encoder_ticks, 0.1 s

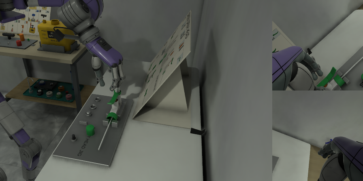R joints 138 41 -63 92 -101 107 -134, 520 -184 417, 0 0 -100, 100 0 0, 96, tips 15 -12 123, 21 106 124, 4 106 125, -13 107 122. L joints 115 41 -86 103 55 -81 72, 584 130 131, 0 0 -100, -99 -12 0, 22, tips 15 -28 124, 24 -65 125, 7 -65 126, -10 -41 66. Torso joints 428. Camera 950 -343 508, -41 72 -56, 86 51 3
3622,2517,1332,3091,896,3267,524,96,15,-12,123,21,106,124,4,106,125,-13,107,122,3354,2510,1072,3222,2673,1129,2862,22,15,-28,124,24,-65,125,7,-65,126,-10,-41,66,428

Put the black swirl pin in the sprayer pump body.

3620,2518,1332,3092,896,3267,525,96,15,-12,123,21,106,124,4,106,125,-13,107,122,3348,2418,1070,3207,2651,1080,2932,13,16,-37,122,23,-60,124,6,-59,124,-10,-41,65,429
